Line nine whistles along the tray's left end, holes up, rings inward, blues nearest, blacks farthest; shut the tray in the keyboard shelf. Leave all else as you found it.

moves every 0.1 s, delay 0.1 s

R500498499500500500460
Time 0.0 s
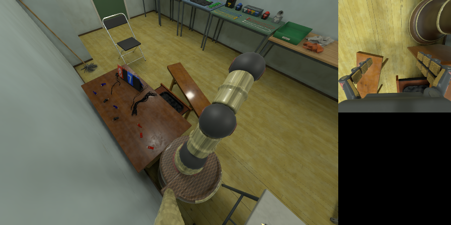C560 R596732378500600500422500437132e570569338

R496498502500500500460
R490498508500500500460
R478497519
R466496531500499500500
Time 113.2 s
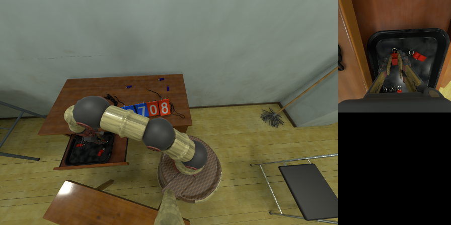C559 R367723317500600500507500400019e441580299

R473483486510500501500
R458491477515499501500
R449497472519499501500
R445498470521499502500
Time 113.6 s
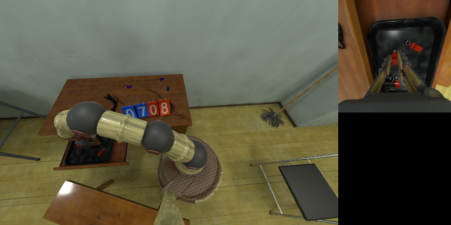C559 R357718312499599511508511401019e437582291

R448498472520499503500
R453498474518499503500
R465498481514499503500
R478498488509499502500
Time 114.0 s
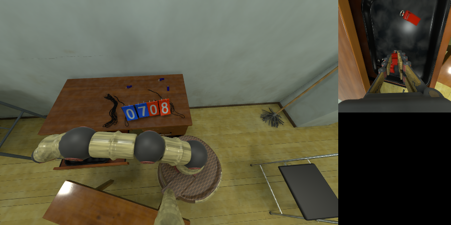C559 R335718300498592539508540409019e427601274

R490498495
R498498498501500501500
hold
hold
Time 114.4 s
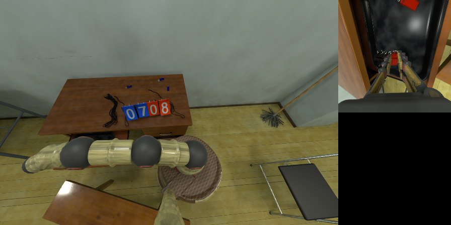C559 R330718298496589545508545411019e426604272

R501498500
hold
hold
hold
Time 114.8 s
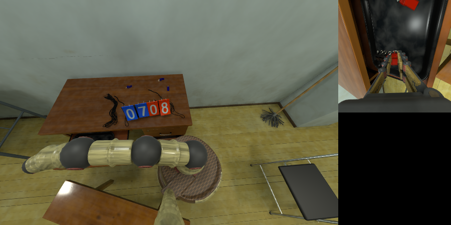C559 R330718298496589545508545411019e426604272

R501498501
hold
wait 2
R501499500
R499502501
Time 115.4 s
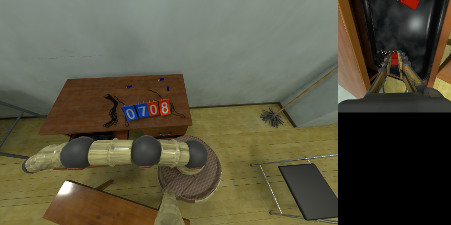C559 R330718299496589545508545411019e425605272

R497506502501500500500
R494510504
R492511504501499500500
R493510505
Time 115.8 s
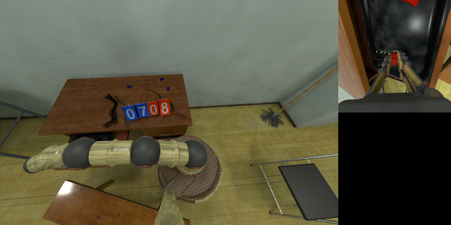C559 R328722300496589545508545411019e423611273

R493506504
R494502503
R496500501
R498499501
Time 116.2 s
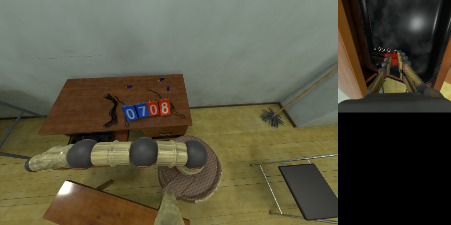C559 R325725301496589545509546411019e422615273

hold
R501498501500500500512
R501498501
R501497502
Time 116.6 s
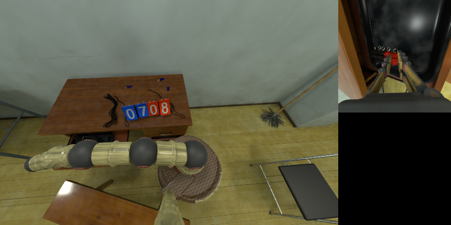C559 R324725301496589545509546411019e422617273

hold
hold
hold
R502497500
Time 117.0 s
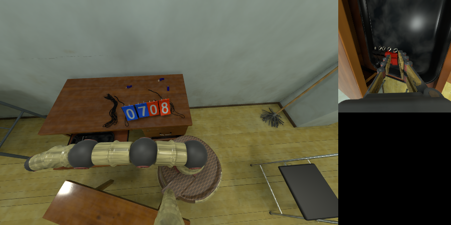C559 R324725302496589545509546411031e422617273

hold
hold
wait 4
R503497499
hold
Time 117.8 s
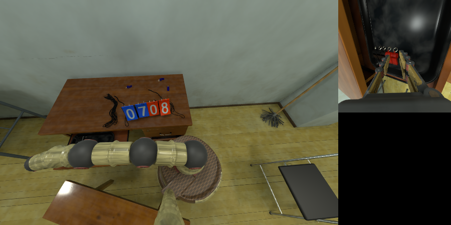C559 R324725302496589545509546411032e422617273

hold
hold
hold
R501497503
R501496506
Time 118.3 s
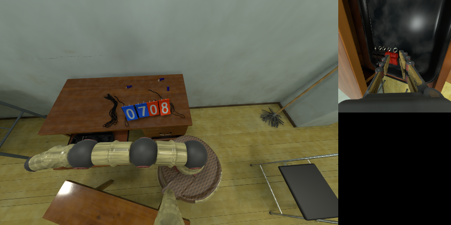C559 R324725301496589545509546411032e422616273

R501496509
R501496508
R502492503
R503487495
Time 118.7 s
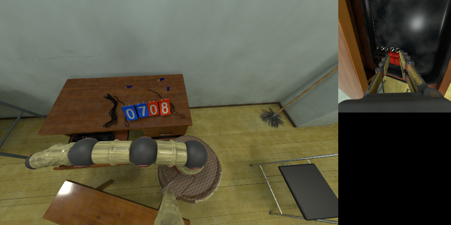C559 R324724305496589545509546411032e422616275

R508479487499497499500
R517475482496492496510
R532478486491481492500
R547487493487472487500
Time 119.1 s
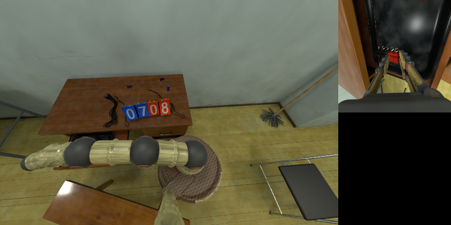C559 R328717299496591542517542411032e427602274

R559494499484465486500
R563496498482461486500
R564496498482460489500
R562496498482460491500
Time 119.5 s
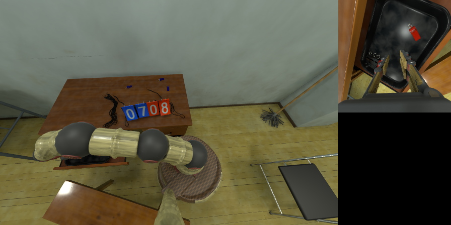C559 R347715298496597523558521422039e435585280

R551496498485467494500
R536497499489477496500
R519498499493487498500
hold
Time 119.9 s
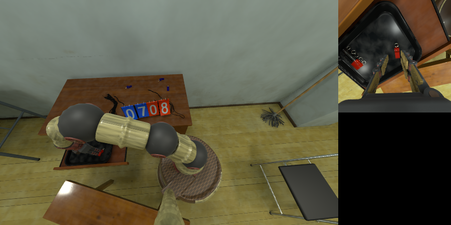C559 R367714297499600502590502456042e444572287

hold
R502498500
hold
R502500501500500500492
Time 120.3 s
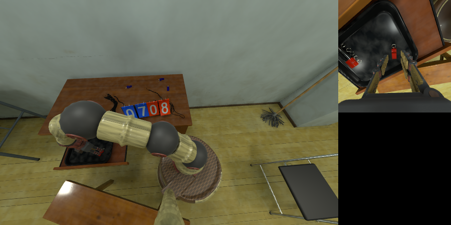C559 R368714297500600500591500458042e444572288

R500507501
R500515502
R501521502500501499500
R501522503
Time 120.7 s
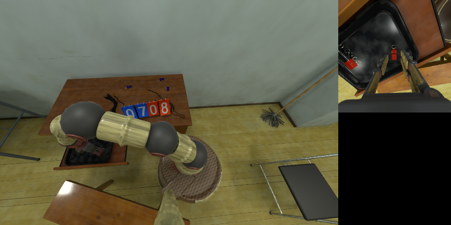C559 R368718298500600500591500458038e442576289

R501517502
R501510500500500501482
R501503499
R501500499
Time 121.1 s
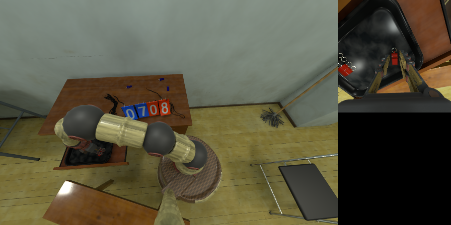C559 R368725299500600500590500457027e440579289

hold
R501499500
hold
R501499500500500500495
hold
R501495500
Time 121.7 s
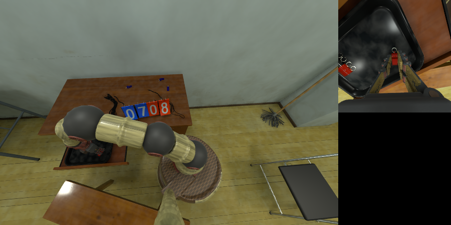C559 R368725299500600500590500457019e439579289

R501489500
R496482499502504500500
R489479498505510501500
R475483496510520502500
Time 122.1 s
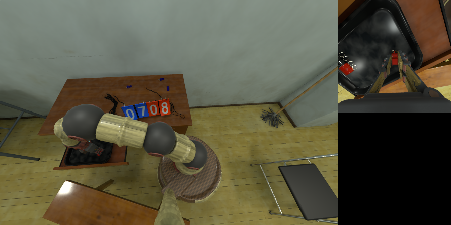C559 R367722298500600500590500456019e441578289

R462491494514530504500
R453497493517537507500
R449499492518539510500
R449497493518539513500
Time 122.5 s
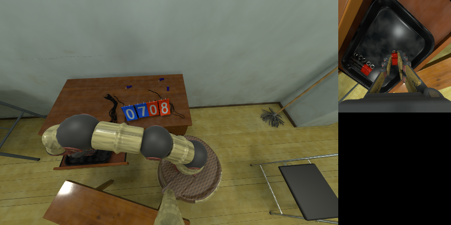C559 R351718296499598520562517423019e433587278

R451497493517537515500
R460498494515530514500
R472499496511521512500
R486498498506512508500
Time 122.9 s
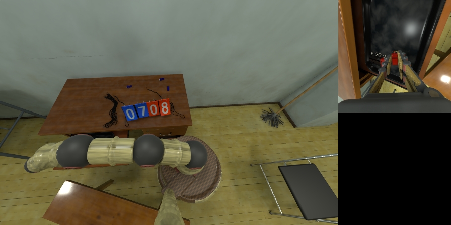C559 R335718294498592540520539410019e427600272

R495497500
hold
hold
hold
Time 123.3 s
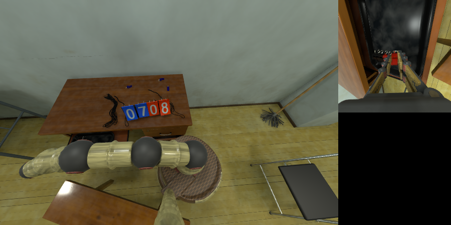C559 R331718293496589545508545411019e426604269

hold
R501498499
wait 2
R501499500
R500500501
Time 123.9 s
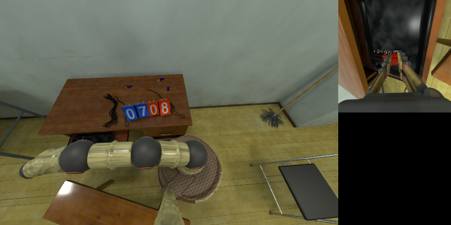C559 R331718293496589545508545411019e426605269

R499502502
R497506503
R495510504501500500500
R493512505
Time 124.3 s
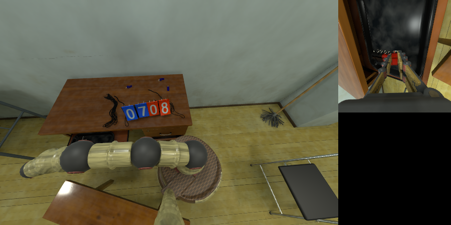C559 R329720294496589545508545411019e425607270

R492510505
R492506504
R494502503
R496500502
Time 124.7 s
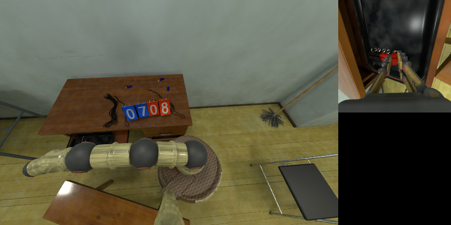C559 R325725296496589546508546411019e422616270

R498500502
hold
R501499501500500500512
hold
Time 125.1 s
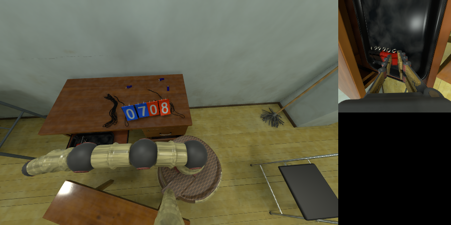C559 R324725296496589545508546411019e422617271

R502498502
hold
hold
hold
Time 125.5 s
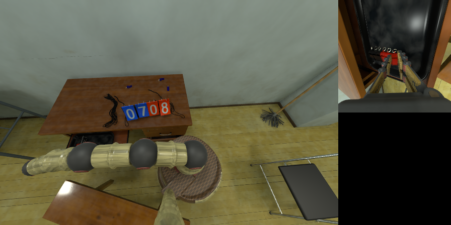C559 R324725297496589545508546411024e422617271

hold
hold
hold
R501498500
hold
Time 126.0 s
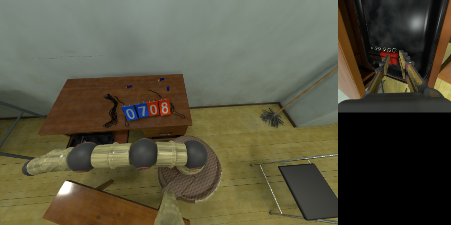C559 R324725297496589545508546411032e422617271

hold
hold
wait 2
R502497500
R503497500
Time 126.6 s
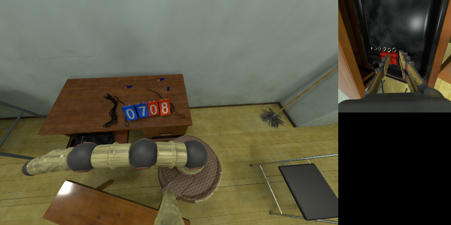C559 R324725297496589545508546411032e422617271

hold
R502497500
hold
hold
R502497503
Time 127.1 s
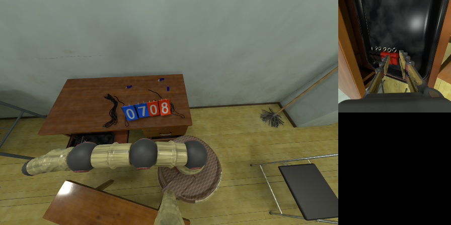C559 R324725297496589545508546411032e422617271

R502495506
R501495508
R501496508
R502494503
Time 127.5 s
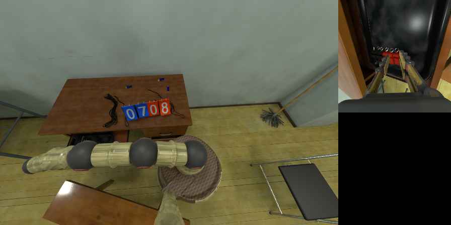C559 R324724299496589545508546411031e422616272

R503488497
R505476490500501501500
R509465490499502501510
R519455505497506503500
